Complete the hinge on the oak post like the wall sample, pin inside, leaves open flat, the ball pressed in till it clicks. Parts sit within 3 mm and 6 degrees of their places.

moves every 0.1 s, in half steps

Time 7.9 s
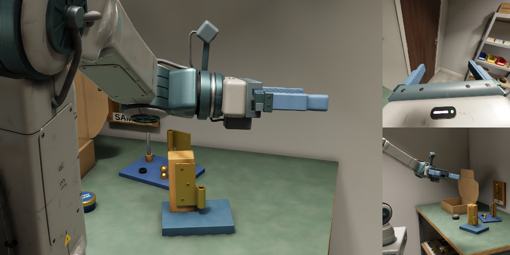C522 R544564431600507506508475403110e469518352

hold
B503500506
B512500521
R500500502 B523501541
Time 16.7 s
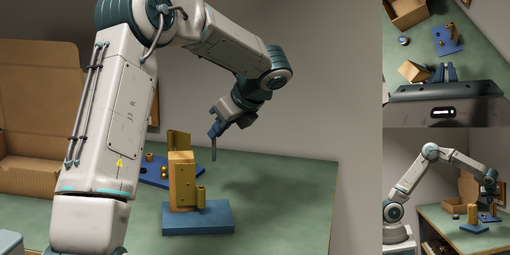C522 R512619526453578541566500575009e482538446

R478486378498464500500
R470488384498468500500
R463492408498476500500
R468496436498484500500
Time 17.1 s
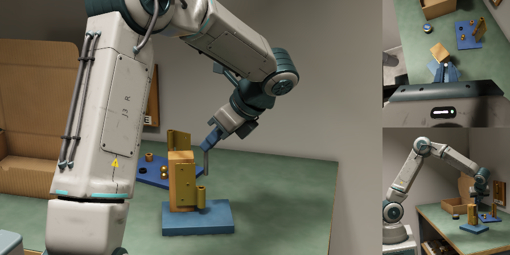C522 R506617505446578532550500586009e482530435

R479500466
hold
R498500499
hold
hold
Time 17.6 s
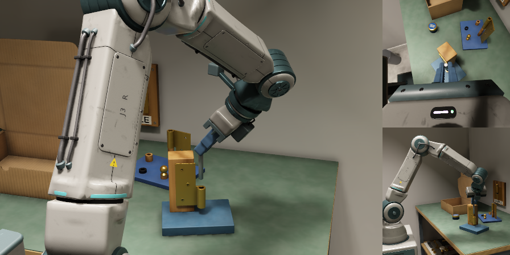C522 R504617502445578530548501588009e480528432

R500502500
R500508500
R500512500
R500512502
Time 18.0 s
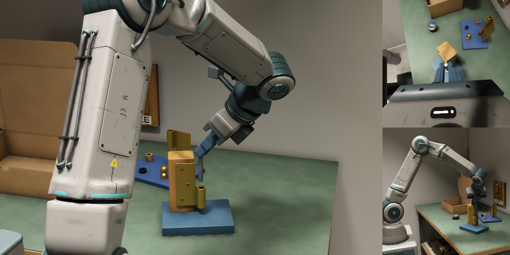C522 R504618502445578530549501587009e481529433

R500510502
R500512500
R500512500502500500500
R502512500
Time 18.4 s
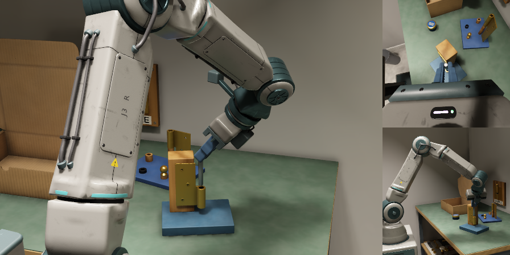C522 R504621502445578530549500587009e481529434

R502510500
R500512500
R500512500
R500512500
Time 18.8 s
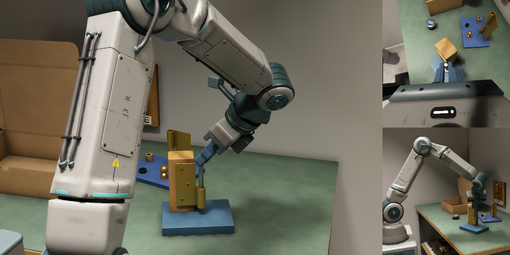C522 R505623502445578530548500587009e482530435

R500510500
R500510500
R500512500
R500512500
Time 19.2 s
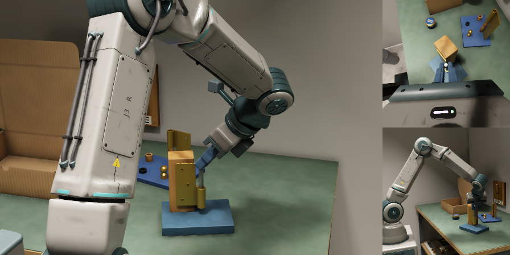C522 R505625502445578531549500587009e482531436

R500512500
R500512500
R500512500
R500510500e497506511
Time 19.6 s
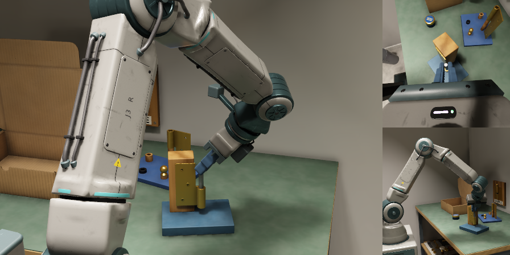C522 R505628502445578530548500587009e482532437

R500510500
R500510500
R500512500
R500512500
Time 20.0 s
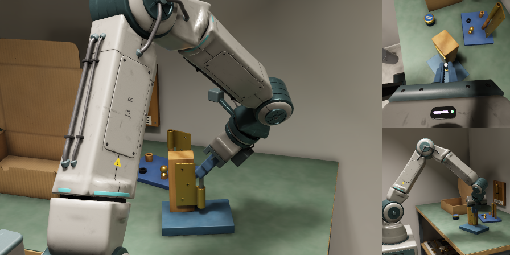C522 R505630502445578530548500587009e482533439

R500512500
R500510500
R500512500
R500500500
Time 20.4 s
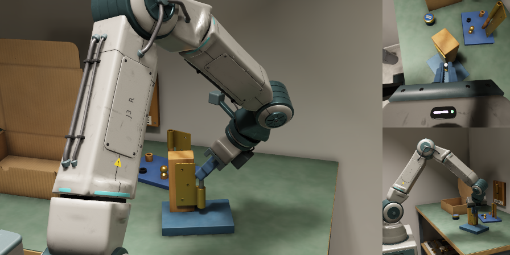C522 R505631502445577531548500587009e483533440

hold
hold
hold
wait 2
R500500500500500500510
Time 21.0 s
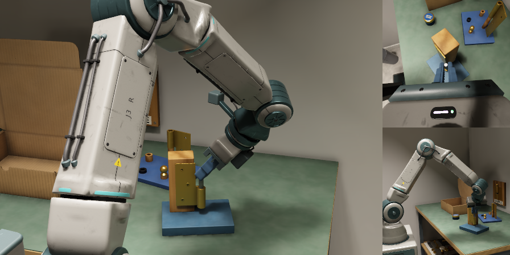C522 R505631502445578531548500587009e482533439

R500500500500500500508
hold
hold
R501498498
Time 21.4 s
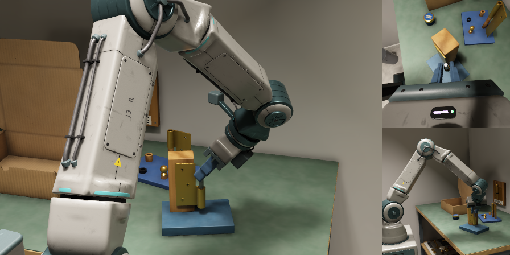C522 R505631502445578530548500587017e482533439

R513484493
R523464486
R525452486500502500500
R513450495500506500500
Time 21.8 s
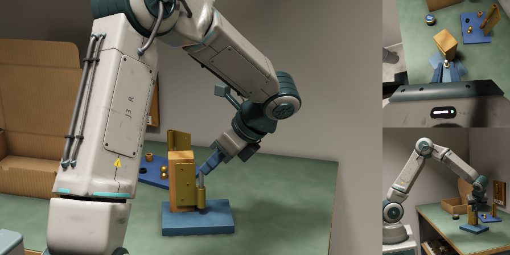C522 R508625500445578531549500587017e483531436

R483452514500512500500
R453452534500520500500
R430456552500528502500
R421462565500534502500
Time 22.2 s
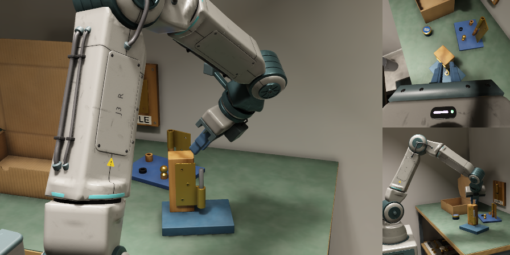C522 R501616506449578538560500580017e477526429

R421478573500538500500
R424492576502538500515
R429512579502540500500
R437528581502540501500e458510523
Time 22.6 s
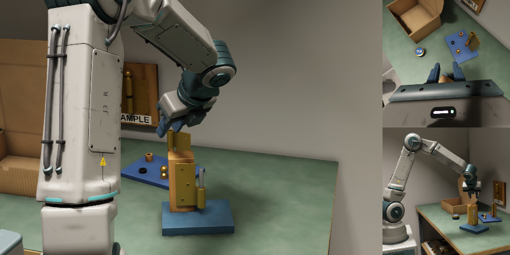C522 R487613519459577549577500564031e469524426

R446546581500538502500
R452562580500536500500
R461574577502534500500
R466580572502532500500
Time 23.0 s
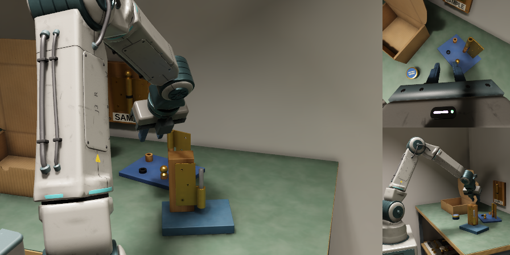C522 R475625537474577558592500540032e461530436

R475586566502530500500
R478586563502526500500
R485574549500522500500
R491556537500516500500
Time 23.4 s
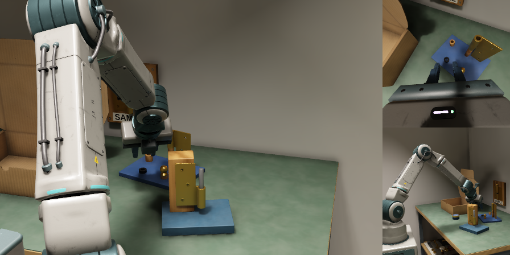C522 R470640548485577562597500524032e456540449

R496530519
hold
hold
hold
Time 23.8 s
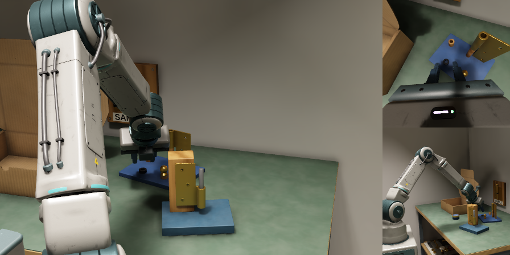C522 R470645552488577563598500518032e455543452

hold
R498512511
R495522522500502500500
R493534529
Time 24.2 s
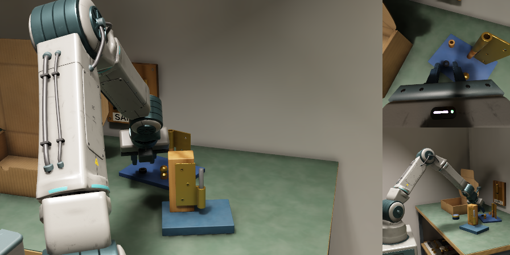C522 R469648555489577563598500518032e455545454

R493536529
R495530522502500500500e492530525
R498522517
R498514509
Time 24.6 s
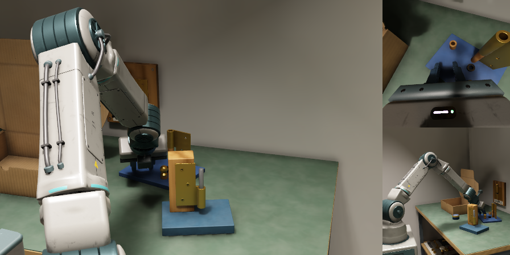C522 R468654559489576564598500518032e454550459

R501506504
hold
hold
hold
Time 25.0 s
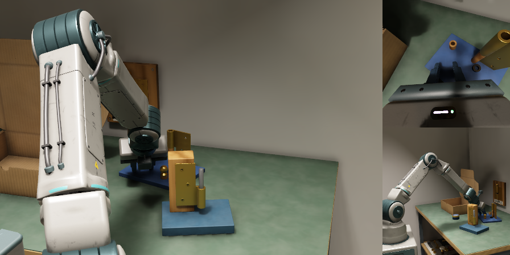C522 R468654559489576564598500518032e454551459

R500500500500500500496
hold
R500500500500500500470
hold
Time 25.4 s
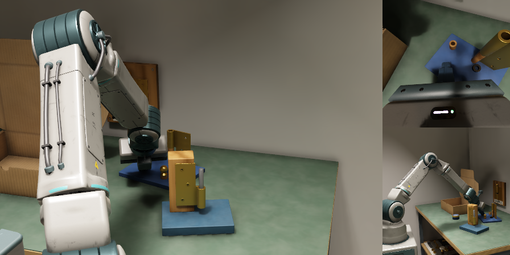C522 R468654559489576564598500518000e454551459

hold
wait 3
R503478497498502500530
R507456494496504499500
R515450492490508500500
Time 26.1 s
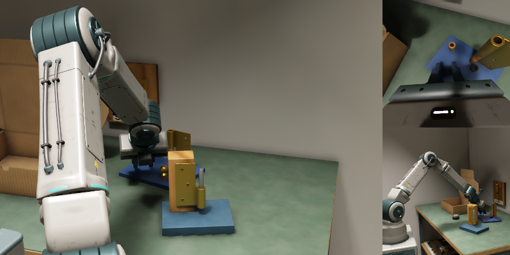C522 R469650559490577563599500516030e454549457

R522466490482514500500
R535484491473520500500
R541492490467524500500
R542496488467526500500
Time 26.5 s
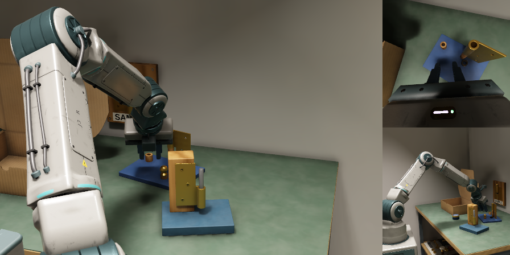C522 R475646557496586550600502504030e446551458

R540498488467526500500
R539500491467524502500
R539500491469522501500
R533500492475520500500
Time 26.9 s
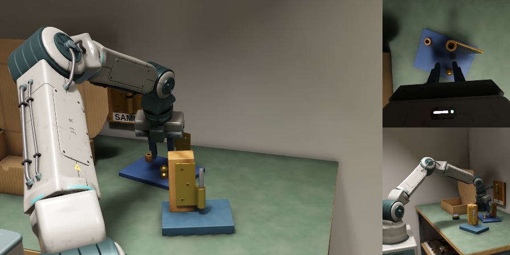C522 R483645555503596529599501487030e444560463

R523498492482514500500
R511500495490508500500
R506500499
R500500500
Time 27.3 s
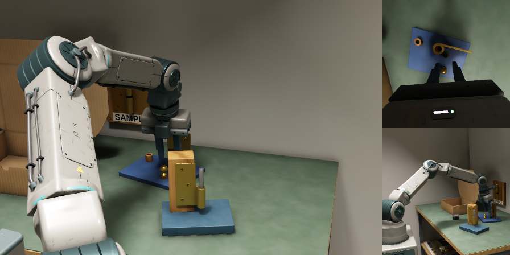C522 R486645554505598521598499480030e445564466

hold
hold
R501514506
R503528514
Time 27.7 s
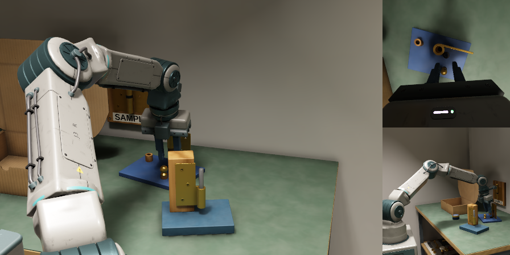C522 R486646554505598521598499480030e445565466

R505540519498500500500
R507540519
R504534516
R503526512
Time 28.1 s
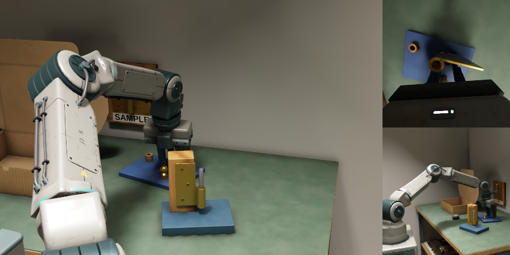C522 R487654558505598520598499480030e447571470

R501516506
R501508504
R500502502
R500500500
hold
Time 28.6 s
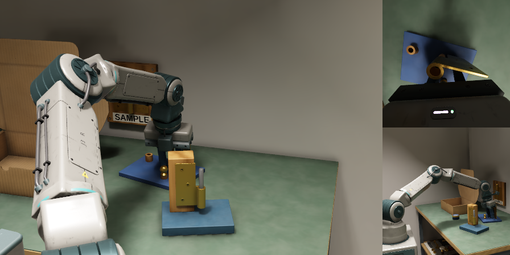C522 R487656559505598520598499480030e448573471

R500500500500500500496
R500500500
hold
hold
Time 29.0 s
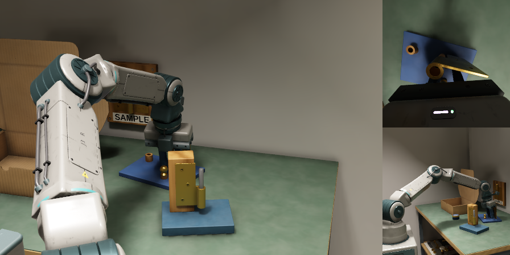C522 R487656559505598520598499480026e448573471

R500498500500500500474
hold
hold
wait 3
R499484494
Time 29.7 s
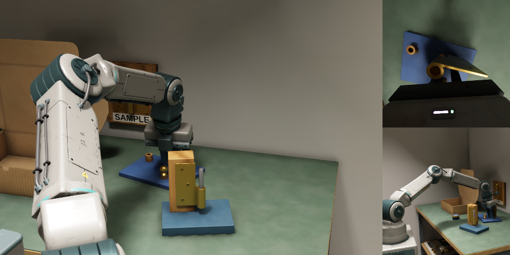C522 R487656559505598520598499480019e448573471

R497466488
R497442480
R501430471500496500500
R515422459500486500500
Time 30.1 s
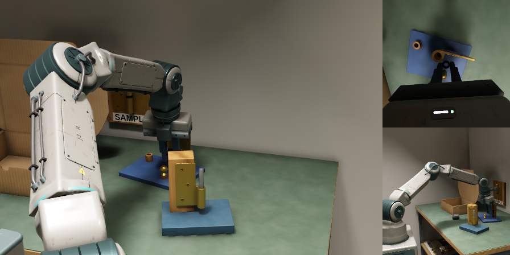C522 R487646555504598520598500481019e446566467

R530420445500474500500
R542420434500466500500
R546422429498460500500
R546426427498460500500
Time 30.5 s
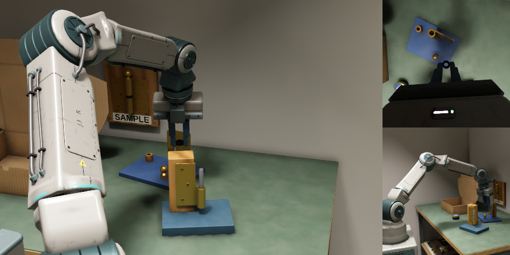C522 R494630543500598521600500503019e450550458

R546432427498458500500
R544440427500458500500
R540448427500460500500
R535460426498460500500
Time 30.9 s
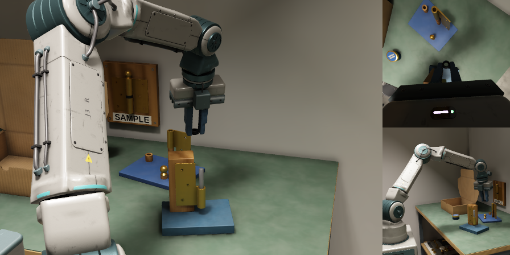C522 R502619530494598520596500528019e458538447

R531472425498458500500
R526488422498458500500
R522502421500460500500
R515522418500460500500
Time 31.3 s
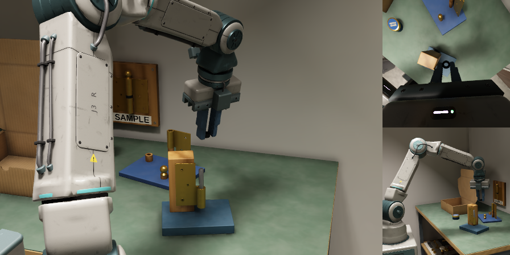C522 R508614513488598517582500557019e464530437

R508540422500462500500
R501548436498468500500
R495544454498478500500
R496528476500488500500
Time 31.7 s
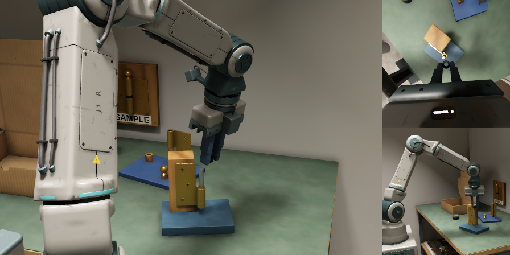C522 R509623500484598514567500574019e467527431

R498510492500496500500
hold
R500500502
hold
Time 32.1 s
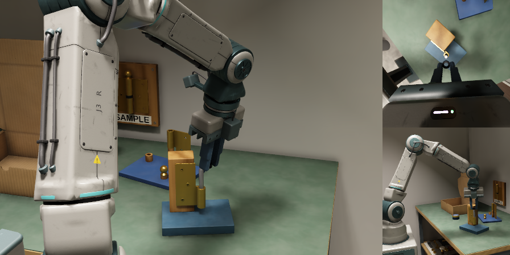C522 R509624499484598513566500575019e467527431

R498500500
R495500505
R494502508
R492502508
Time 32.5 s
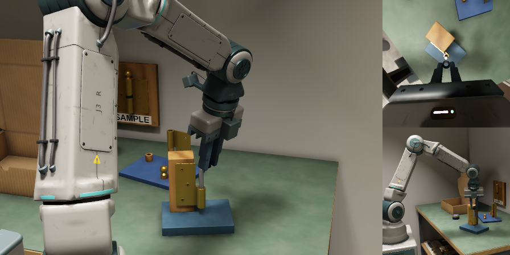C522 R508624499484598513566500575019e467527432

R492502508
R492502508
R492504508
R492504508
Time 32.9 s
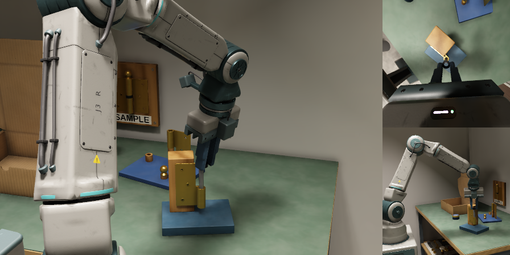C522 R506625501484598513566501575019e466527433

R493506506
R497508503
R500510500
R502510500
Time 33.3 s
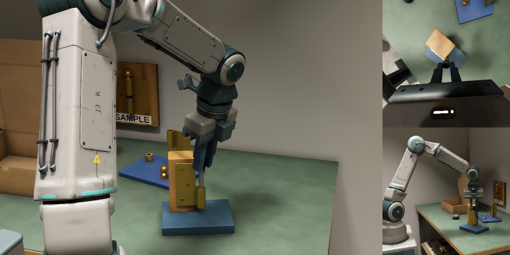C522 R505626502484598513566501575019e466528434

R502512500
R500512500
R500512500
R500512500
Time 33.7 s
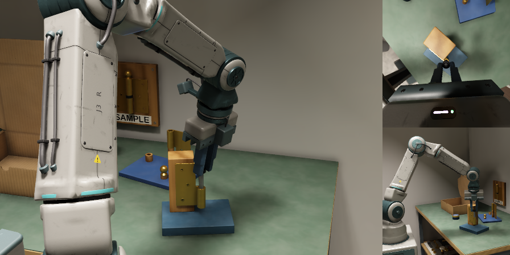C522 R506629502484598513566500575019e466529435

R500512500
R500512500
R500512500
R500512500
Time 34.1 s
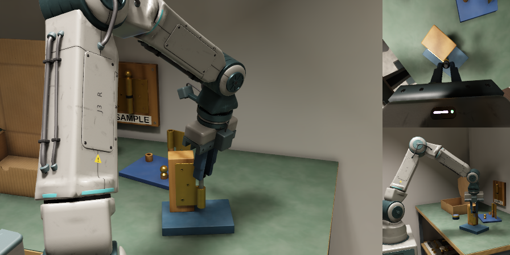C522 R506631502484598513566501575019e466529436

R500512500
R500510500
R500512500
R500512500
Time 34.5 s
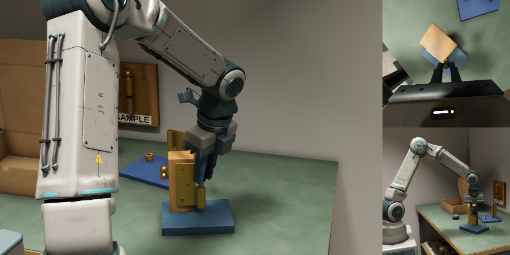C522 R506634502484598513566501575019e466530437

R500512500
R500512500
R500512500e494506508
R500512500
